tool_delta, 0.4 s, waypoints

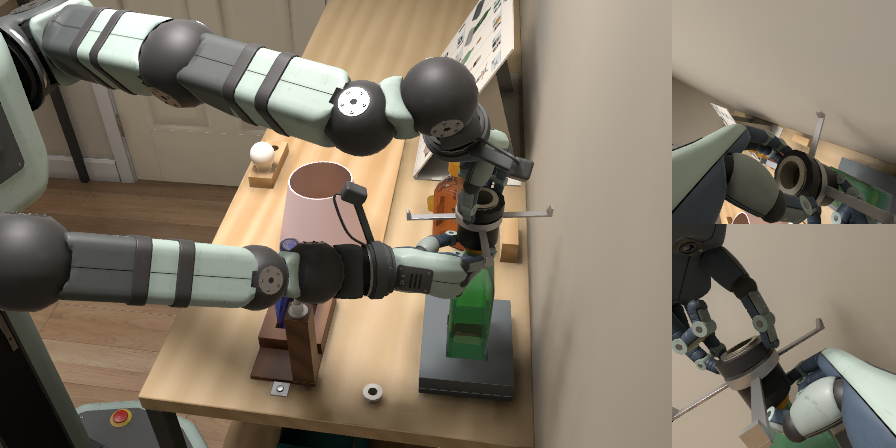R 136 558 623, 66 20 73, 74 1 -67, 14, tips 13 21 104, 13 58 105, 5 38 53, -8 36 47. L 140 494 626, 0 100 -1, -55 0 -84, 49, tips 12 -8 105, 20 -69 106, 5 -69 106, -8 -33 55. Base. Camera 1545, -3 64 77, 100 5 0

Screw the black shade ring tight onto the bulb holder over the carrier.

R498500500500500500486t504539480i508461478m500500500r500499501 L500500500500500555484t501481497i499508499m500509497r500500497 B500500500
